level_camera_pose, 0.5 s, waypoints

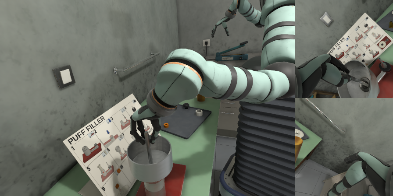R 478 91 1163, 0 100 0, -74 0 68, 81, tips 13 -10 103, 18 89 104, 3 90 105. L -33 254 344, -2 100 3, 90 3 -44, 7, tips 13 -28 104, 18 -45 105, 3 -49 105. Base. Camera 489, -5 38 92, 99 13 0
R619523541500600500426500568081t500500500i500500500m500500500 L492563336498600503590503456007t500500500i500500500m500500500 B500500500

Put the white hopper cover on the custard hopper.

L493553344498600503590503456024t500507500i500487500m500491500
